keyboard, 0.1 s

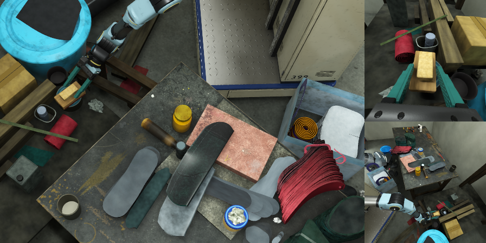R -313 1846 894, -59 61 -54, -68 -1 73, 53. Camera 1938, 6 92 38, 100 -6 0

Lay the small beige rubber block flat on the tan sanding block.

> d3 r9 w3
